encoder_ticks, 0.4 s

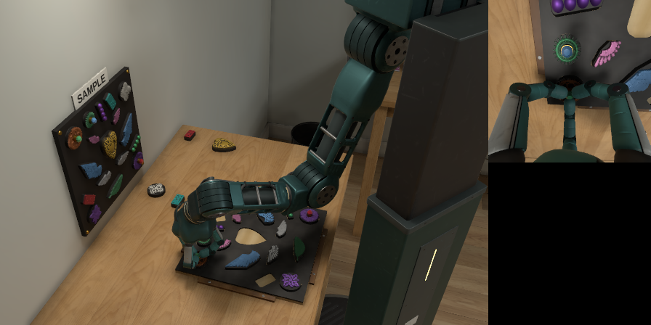R joints -88 15 97 -39 -98 -117, 164 395 22, 0 0 -100, -97 -24 0, 9, tips 0 -13 136, 11 6 136, -11 7 136. Torso joints 670. Base. Camera -556 720 906, 67 -42 -61, -54 -84 0
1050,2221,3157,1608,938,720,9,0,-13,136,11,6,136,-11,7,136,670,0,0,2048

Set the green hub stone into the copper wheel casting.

1049,2220,3152,1608,944,725,9,0,-13,135,11,7,136,-11,7,136,670,0,0,2048
